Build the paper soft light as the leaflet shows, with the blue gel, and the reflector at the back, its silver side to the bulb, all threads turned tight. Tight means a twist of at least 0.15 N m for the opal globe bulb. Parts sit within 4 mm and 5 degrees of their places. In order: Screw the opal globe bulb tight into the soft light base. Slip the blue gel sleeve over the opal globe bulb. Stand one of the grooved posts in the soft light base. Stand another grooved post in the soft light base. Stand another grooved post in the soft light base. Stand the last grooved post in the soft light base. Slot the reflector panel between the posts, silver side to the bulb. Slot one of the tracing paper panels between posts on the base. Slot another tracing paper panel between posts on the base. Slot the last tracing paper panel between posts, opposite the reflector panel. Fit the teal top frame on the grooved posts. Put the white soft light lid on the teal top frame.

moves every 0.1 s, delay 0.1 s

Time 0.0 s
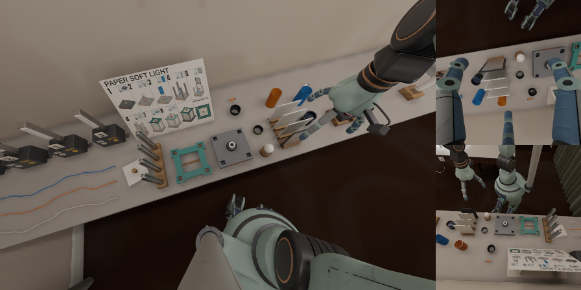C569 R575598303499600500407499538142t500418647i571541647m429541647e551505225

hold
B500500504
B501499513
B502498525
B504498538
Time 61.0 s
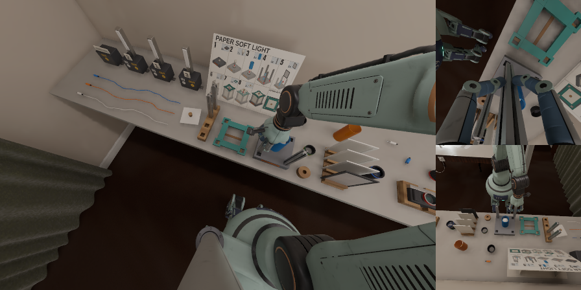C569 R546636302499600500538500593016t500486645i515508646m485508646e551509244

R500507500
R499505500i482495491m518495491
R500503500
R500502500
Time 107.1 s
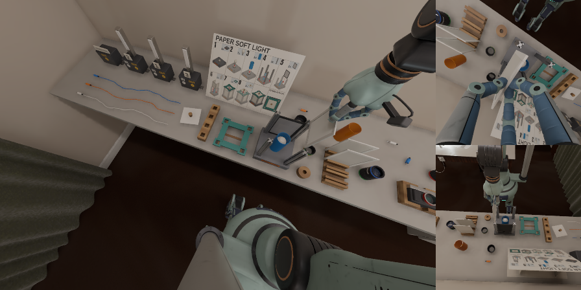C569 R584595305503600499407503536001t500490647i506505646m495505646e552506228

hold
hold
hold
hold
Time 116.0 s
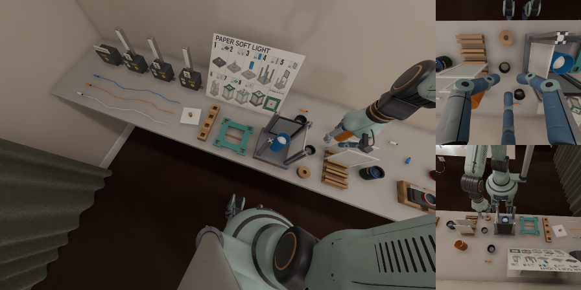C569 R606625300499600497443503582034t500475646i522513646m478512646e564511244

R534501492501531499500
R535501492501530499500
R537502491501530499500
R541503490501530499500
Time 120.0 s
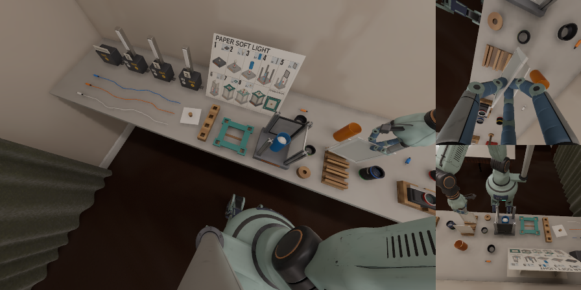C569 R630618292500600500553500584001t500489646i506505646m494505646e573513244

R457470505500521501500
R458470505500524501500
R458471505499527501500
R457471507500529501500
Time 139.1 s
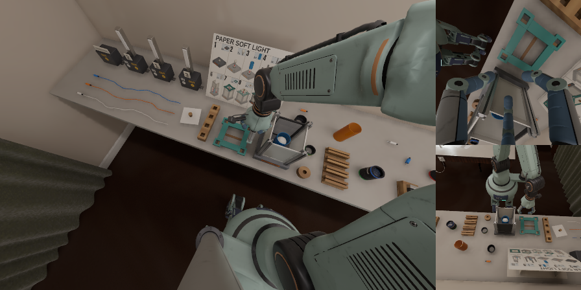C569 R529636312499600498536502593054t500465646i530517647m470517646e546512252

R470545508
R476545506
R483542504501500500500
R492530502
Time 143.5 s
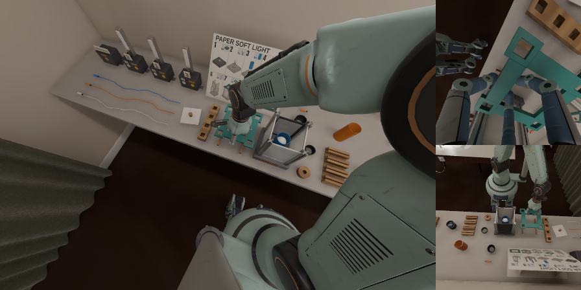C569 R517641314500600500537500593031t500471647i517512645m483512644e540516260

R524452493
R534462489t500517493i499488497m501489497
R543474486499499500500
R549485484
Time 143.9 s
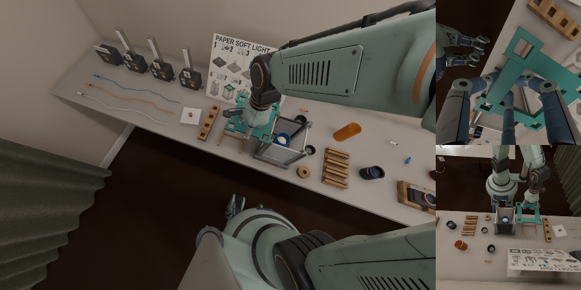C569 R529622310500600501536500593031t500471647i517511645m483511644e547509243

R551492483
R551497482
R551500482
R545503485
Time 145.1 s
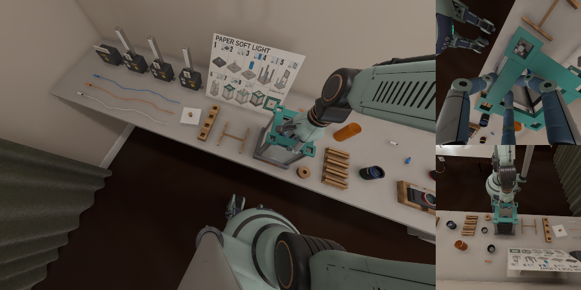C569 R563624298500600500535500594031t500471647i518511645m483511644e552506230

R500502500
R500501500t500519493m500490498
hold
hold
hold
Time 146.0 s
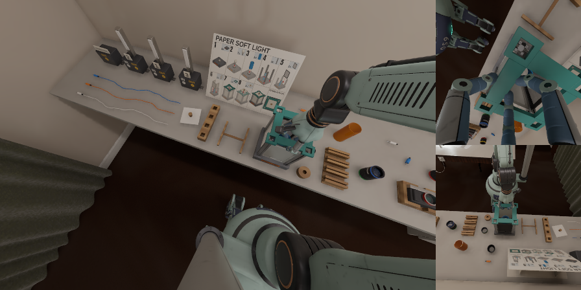C569 R564625299500600500536500593031t500471647i518511645m482511645e553506232

R501503500
R500505500
R500506500
R500505500
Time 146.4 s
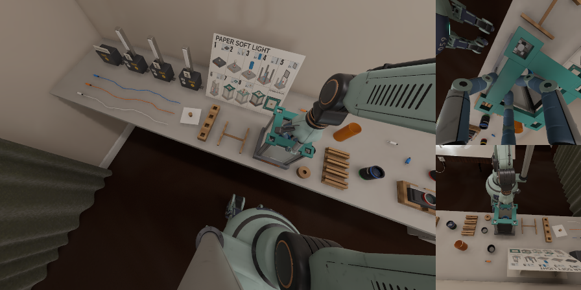C569 R564627299500600500537500593031t500471647i518511645m482511645e553507233

R500505500
R500505500
R500505500
R500505500
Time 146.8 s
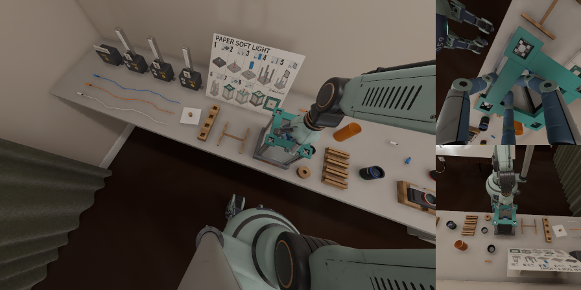C569 R564629299500600500537500593031t500471647i518511645m482511645e553507235

R500506500
R500505500
hold
hold
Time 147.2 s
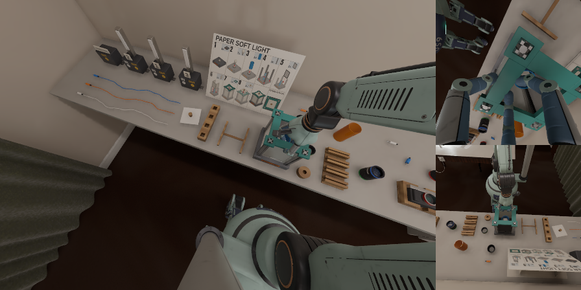C569 R564632299500600500537500593031t500471647i518511645m482511645e554507236

R500500500
hold
Rt500514495i499492498m500492498
Rt500505499i500497500m500497500
R500500500t500499500i501500500m499501500
Rt500497500i503501500m497502500
Rt500495500i505502500m495502500
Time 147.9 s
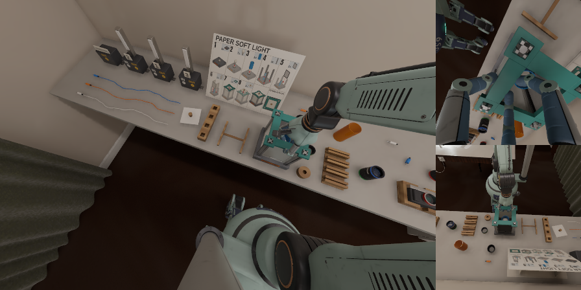C569 R564632299500600501537499593033t500470647i518512645m482512645e554507237

Rt500493499i512505501m489505501
Rt500495499i511505501
Rt500500499m493503501
Rt500502500
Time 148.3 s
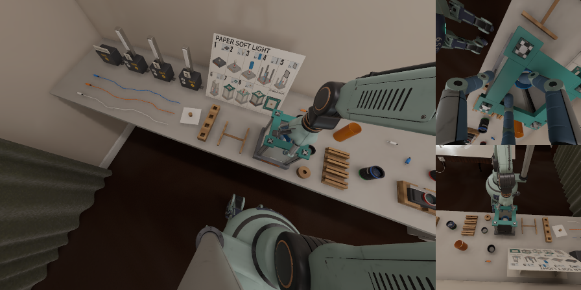C569 R564632299500600501537499593050t500463647i527516646m474516645e554507237

Ri501500501m498501501
hold
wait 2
R500491500
R500483500t500505500i495497500m504497500
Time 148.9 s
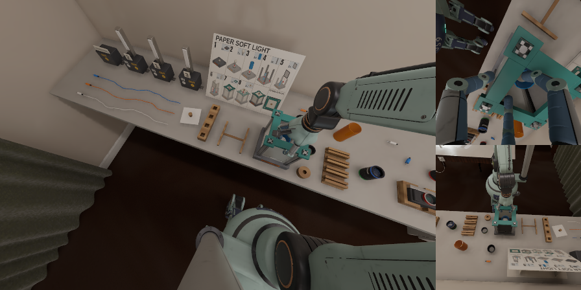C569 R564632299500600501537499593054t500465647i530517647m470518647e554507237

R497481501
R492483504t500505500m504497500
R478488513i497498499m503498499
R465495521t500506498i492495497m508495497
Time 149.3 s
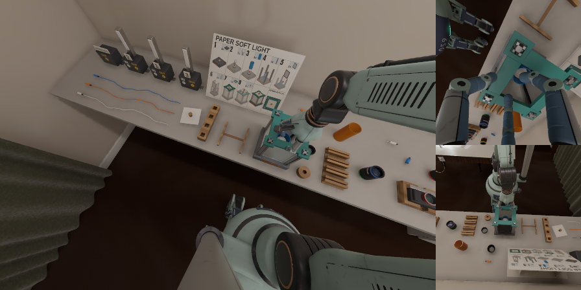C569 R562624300500600501537499593045t500469646i526515647m474515647e553506232

R456500526t500501500i499500500m501500500
R453504527i501501501m499501501
R453508527500500501500
R455512527
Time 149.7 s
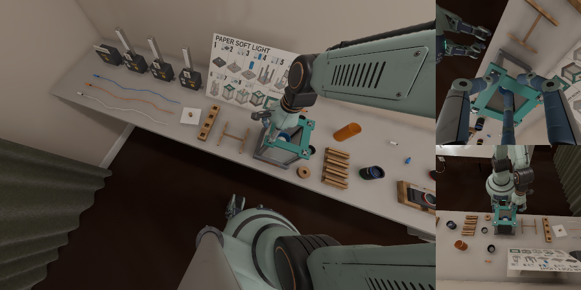C569 R547623308501600500536499593037t500473646i522513646m478513645e551508240

R455515527
R454516527
R454517526
R455518526
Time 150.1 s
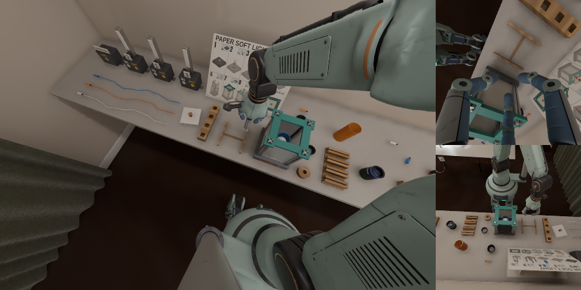C569 R525629321501600500536500593041t500471646i524514647m475514647e544513254

R456517527
R455518527
R455518527
R455518526
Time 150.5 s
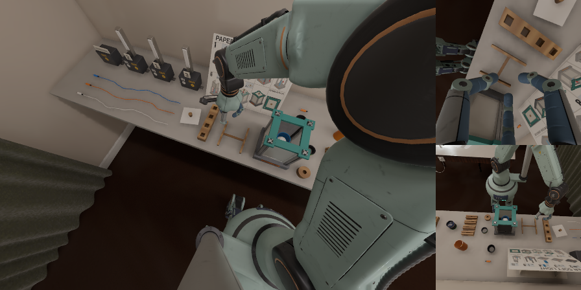C569 R505637333501600500537500593041t500471646i524514647m475514647e534522268

R456518527
R456518527
R456519527
R456519526
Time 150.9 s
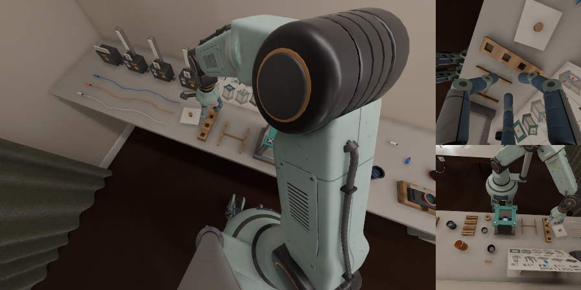C569 R486645344501600499536500593041t500471646i524514647m475514647e522535280

R456520526
R458522525500501501500
R466527521
R475530516501500501500
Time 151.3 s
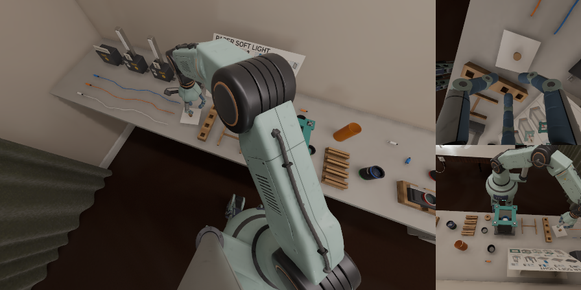C569 R467653355500600499537501593041t500471646i524514647m475514647e510554289

R487525509
R496517503
R500509500
R501504500
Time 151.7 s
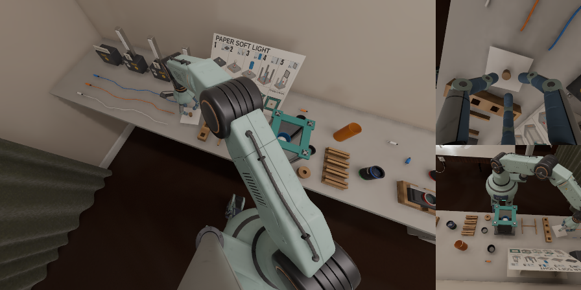C569 R460663359500600499537501593041t500471646i524514647m475514647e505567292

hold
hold
hold
R501506499t500505500i495497500m504497500
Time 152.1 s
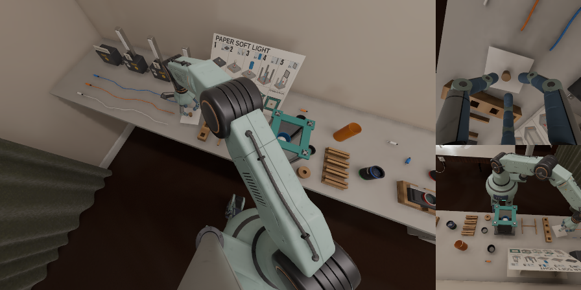C569 R460665359500600500537500593041t500471646i524514647m475514647e505567292

R502511497
R502515497i496498500m504497500
R501516498t500503499i496498498m504498498
R501515499t500504500i496497500m504498500
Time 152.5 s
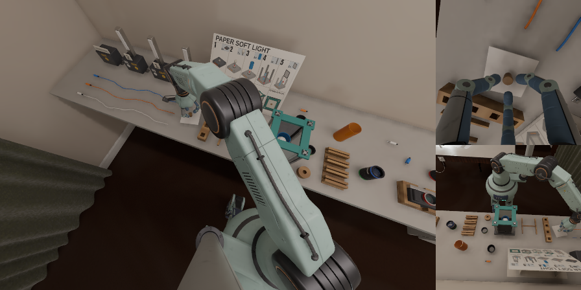C569 R461670358500600500537500593032t500476646i520512647m479512647e505568293

R500511500t500504500i496498500m504498500
R500506500t500503501i497498501
Rt500504500i496498500m504498500
Rt500504500i496497500m504498500
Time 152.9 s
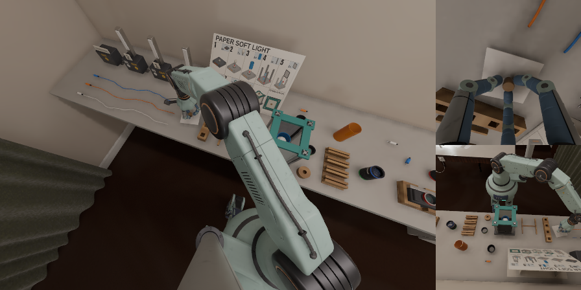C569 R461674358500600500537500593023t500480647i516509647m483510646e504571293

Rt500505500i495497500m504498500
Rt500499500i499500500m504498500
Rt500502499i496498498m503499499
Rt500506497i492495495m507496496
Rt500509496i490494494m509495495
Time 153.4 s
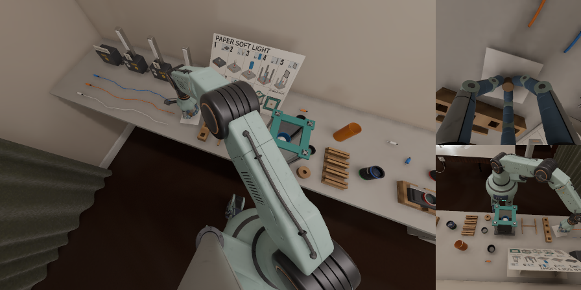C569 R461674358500600500537500593018t500482647i514508647m486508647e504571293

R500499500t500506497i492495496m507496496
R500491500
R502481499
R510471495
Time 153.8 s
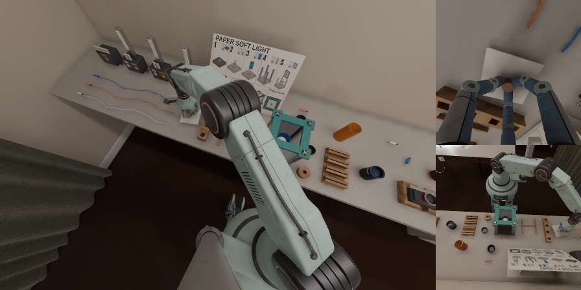C569 R461673358500600500537500593016t500483646i513508646m486508646e504570293

R521465491500501499500
R532466486500502499500
R539469482500502500500t500507497i492495495m507496496
R543472480499502500500t500508497i491494495m508495496
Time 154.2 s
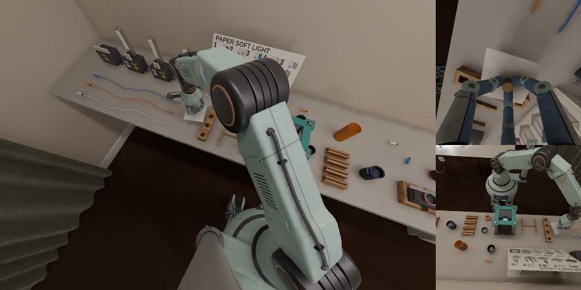C569 R469659354500600500538500592016t500483646i513508647m486508646e511554289

R544473480499502500500i489493494m509494495
R543474481499502500500i490493495
R544474480499503499500t500508496
R545475480499504499500m510495495
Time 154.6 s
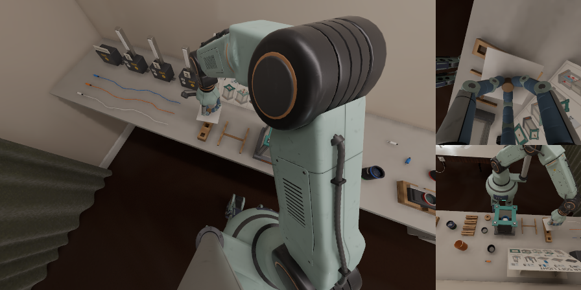C569 R491646345499600500542500591016t500483646i513507646m486507646e523536281

R544475480500504499500
R543474481500503500500
R544474480499503500500
R545475480499504499500
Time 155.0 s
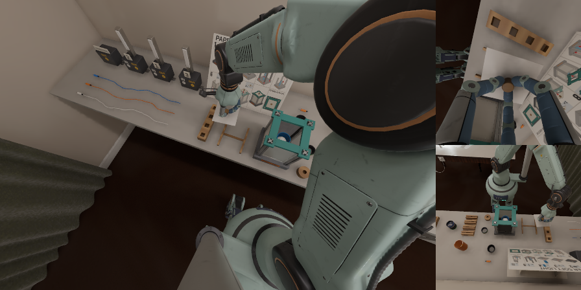C569 R507636337499600501546500589016t500484646i513508646m486508646e535523270

R545476480499504499500
R545477480499504499500
R546479479499504499500
R546482479500503499500
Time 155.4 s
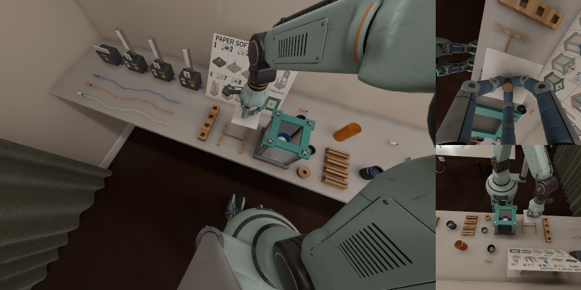C569 R529624327500600500551500586016t500484646i513508646m486508646e545515257

R547484480500503500500
R549487480499503500500
R549491480499502499500
R547494481499502499500
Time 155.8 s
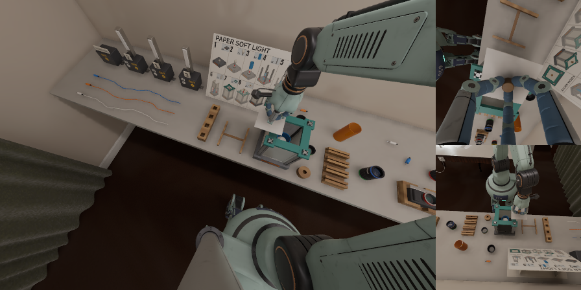C569 R550618318499600500555500583016t500484646i513508646m486508646e551509244

R544498482
R534503486500501499500
R522506492500501499500
R511508497
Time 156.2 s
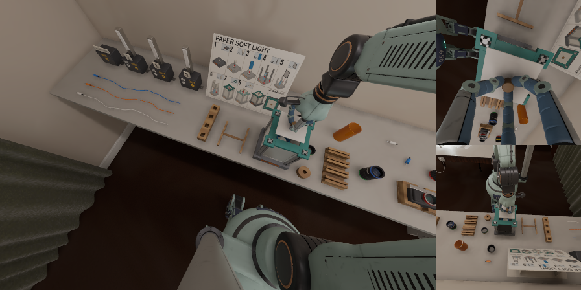C569 R567618311499600501557500582016t500484646i513508646m486508646e554508238

R503509500
R500507500
R500505500
R500503500
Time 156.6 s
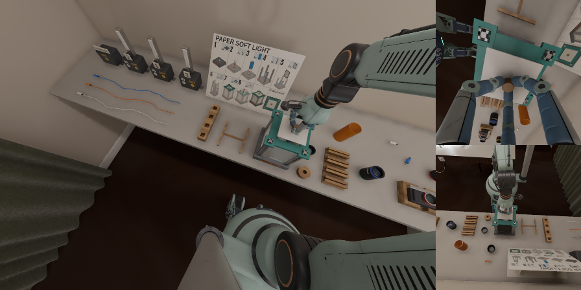C569 R569621310500600500557500582016t500484646i513508646m486508646e554508239

R500502500
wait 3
R500500500
R500501500
R499502500500499501500
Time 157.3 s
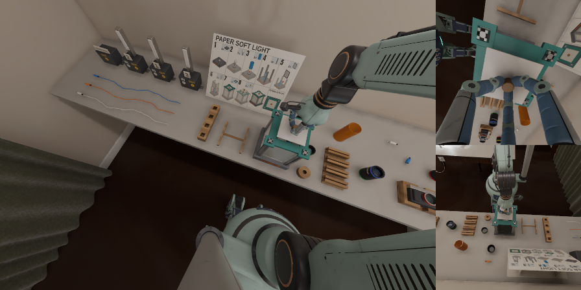C569 R569622310500600500557500582016t500484646i513508646m486508646e555508240

R499503500
R500504501
R500504501501500500500i491492495m509494495
R500504500
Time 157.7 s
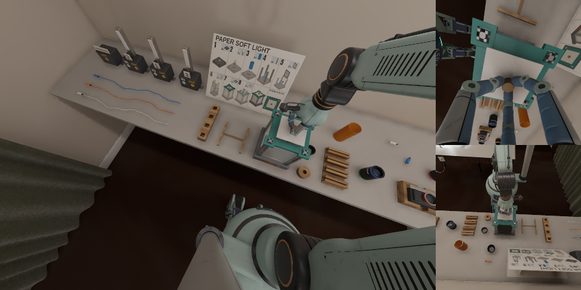C569 R569623311499600500556500583016t500484646i513508646m486508646e555509241

R500504499
R500504500
R500504501
R500504500
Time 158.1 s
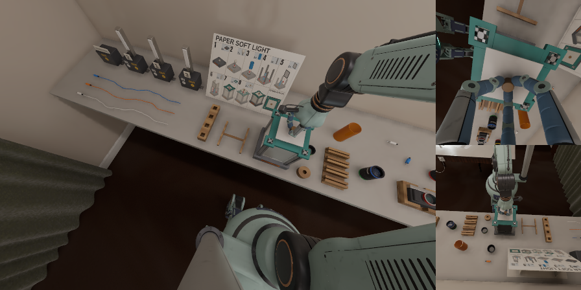C569 R569625310499600501556500583016t500483646i513507646m486507646e555509241

R500504500
R500503500t500504499i495496498m505497498
R500502500t500501500i499500500m501500500
Rt500498500i502501500m498501500
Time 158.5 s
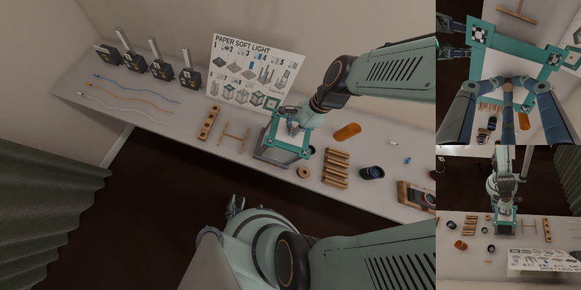C569 R569626311499600501556500583016t500483646i514507647m486507646e555509242

Rt500496500i504502500m496502500
Rt500493499i507504499m494503499
Rt500494500m495503500
Rt500497500i504503500
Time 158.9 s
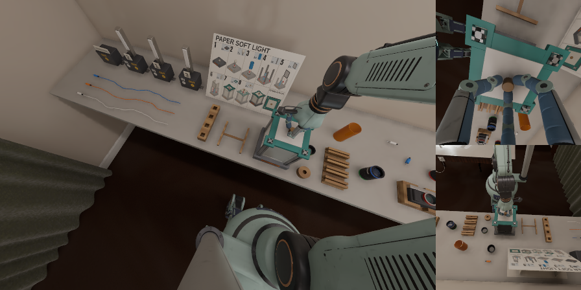C569 R569627311499600501556500583024t500479646i517509647m483509646e555509243

R500495500
R500486500
R499473498
R498460495
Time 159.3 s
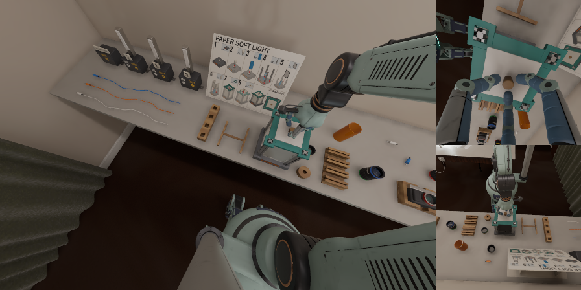C569 R569625310499600501556500583032t500476646i521512647m480511646e555509241

R497454490
R495456485
R494466485
R496478490
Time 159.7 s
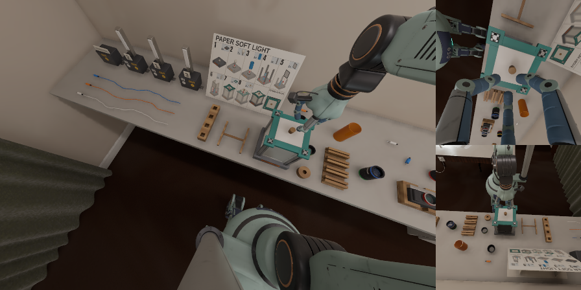C569 R567606307499600502556499583032t500476646i521512647m480511646e552506228

R498489495
R499496498
hold
hold
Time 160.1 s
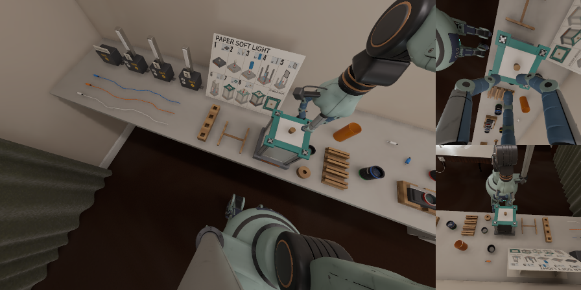C569 R566599303499600501556500583032t500476646i521512647m480511646e551505222

hold
hold
hold
hold
